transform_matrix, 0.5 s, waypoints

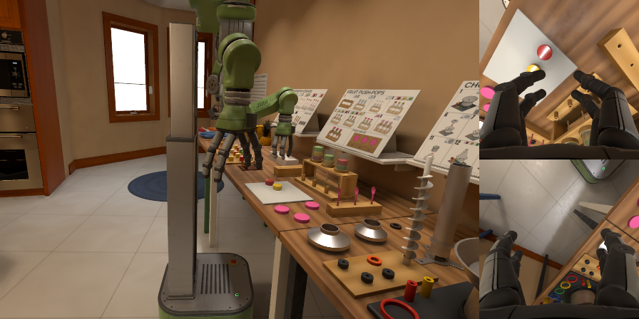R 67 -603 238, 0 0 -100, 71 70 0, 126, tips 18 -74 147, 18 74 147, -18 74 147, -18 -74 147. L 325 -45 148, 1 0 -100, 59 81 0, 43, tips 19 30 146, 18 -29 146, -18 -30 146, -18 30 146. Base. Camera 18 -1222 415, 9 97 -24, 100 -8 5
right matrix: -0.701 0.713 0.001 0.067 0.713 0.701 0.002 -0.603 0.000 0.002 -1.000 0.238; gripper: 0.126; thumb: 0.018 -0.074 0.147; index: 0.018 0.074 0.147; middle: -0.018 0.074 0.147; ring: -0.018 -0.074 0.147
left matrix: -0.807 0.590 0.005 0.325 0.590 0.807 0.001 -0.045 -0.004 0.004 -1.000 0.148; gripper: 0.043; thumb: 0.019 0.030 0.146; index: 0.018 -0.029 0.146; middle: -0.018 -0.030 0.146; ring: -0.018 0.030 0.146
base: 0.000 0.000 0.000

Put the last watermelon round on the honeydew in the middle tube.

right matrix: -0.701 0.713 0.002 0.067 0.713 0.701 0.001 -0.603 -0.001 0.002 -1.000 0.238
left matrix: -0.690 0.724 -0.003 0.276 0.724 0.690 0.001 -0.057 0.002 -0.001 -1.000 0.065; thumb: 0.019 0.029 0.146
